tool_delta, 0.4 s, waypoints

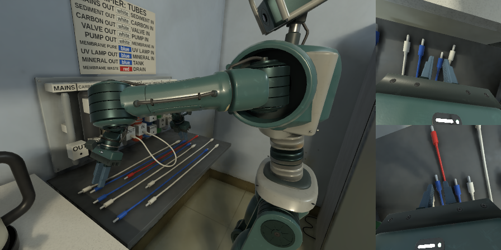R -8 391 981, 24 91 35, 83 0 -56, 24. L -296 390 525, -22 91 -36, -85 1 53, 24. Base. Camera 427, 1 30 95, 100 -4 0

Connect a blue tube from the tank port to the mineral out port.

R496499506502500499500 L491509504498500502500 B500500500
